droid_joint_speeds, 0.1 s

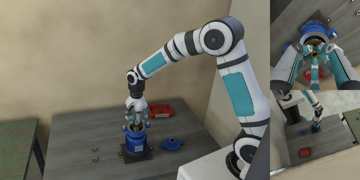R joints -22 25 107 0 48 36, 533 194 216, 0 0 -100, 97 -24 0, 13, tips 0 -14 146, 13 -4 146, 8 11 146, -9 12 146, -16 -5 146. Torso joints 741. Base. Camera -203 558 890, 77 -37 -52, -43 -90 1

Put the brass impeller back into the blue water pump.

[0.02, 0.04, 0.04, 0.05, -0.10, -0.02, 1.00, 0.000, 0.000, 0.000, 0.000, 0.000, 0.000, 0.000, 0.000, 0.000, 0.000, 0.000, 0.000, 0.000, 0.000, 0.000, 0.000, 0.000, 0.000, 0.00]
